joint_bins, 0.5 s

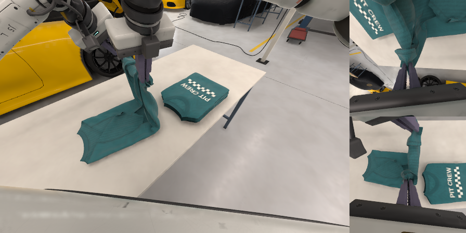R joints 113 0 -88 81 98 -78 44, 466 140 287, 28 26 -92, 63 -78 -3, 3. L joints 87 52 -63 99 -113 83 82, 620 271 287, 64 -7 -77, -46 76 -45, 8. Torso joints 342. Base. Head 6 52. Camera 145 8 504, 62 6 -78, 10 -100 0

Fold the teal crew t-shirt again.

130 111 129 119 131 128 138 6 124 149 133 141 135 126 120 12 128 128 128 128 128 128
